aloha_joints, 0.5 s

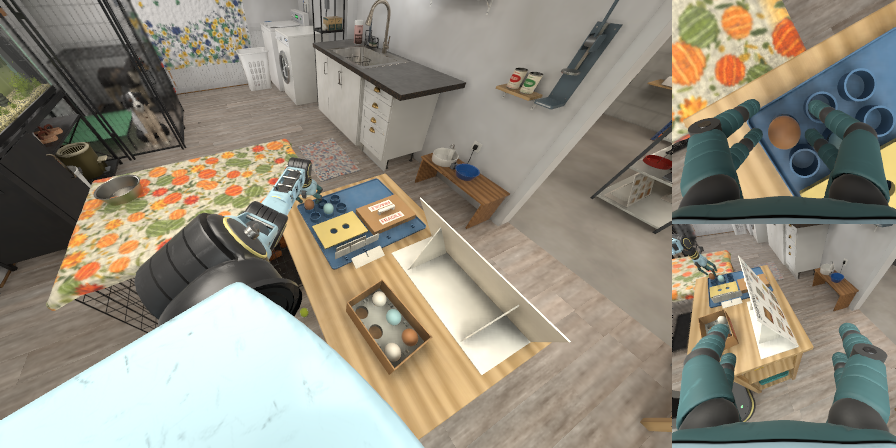R joints 12 41 23 113 -87 90 -127, 477 -285 392, 47 73 -49, 84 -55 -2, 112, tips 19 -66 131, 19 66 131, -19 66 131, -19 -66 131. L joints 23 40 21 45 22 -62 98, 454 689 65, 26 29 -92, 74 -67 0, 50, tips 18 33 131, 19 -33 131, -19 -33 131, -19 33 131. Torso joints 849. Base. Head 52 49. Camera 102 62 706, 41 52 -75, 78 -62 0
[0.404, 0.705, 0.359, 0.785, 0.379, -1.085, 1.709, 0.45, 0.018, 0.033, 0.131, 0.019, -0.033, 0.131, -0.019, -0.033, 0.131, -0.019, 0.033, 0.131, 0.204, 0.714, 0.394, 1.970, -1.518, 1.575, -2.223, 1.00, 0.019, -0.066, 0.131, 0.019, 0.066, 0.131, -0.019, 0.066, 0.131, -0.019, -0.066, 0.131, 0.849, 0.000, 0.000, 0.000, 0.899, 0.852]

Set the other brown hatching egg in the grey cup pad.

[0.424, 0.701, 0.351, 0.738, 0.374, -1.051, 1.699, 0.45, 0.018, 0.033, 0.131, 0.019, -0.033, 0.131, -0.019, -0.026, 0.131, -0.019, 0.026, 0.131, 0.204, 0.714, 0.394, 1.970, -1.518, 1.575, -2.223, 1.00, 0.019, -0.066, 0.131, 0.019, 0.066, 0.131, -0.019, 0.066, 0.131, -0.019, -0.066, 0.131, 0.849, 0.000, 0.000, 0.000, 0.899, 0.852]
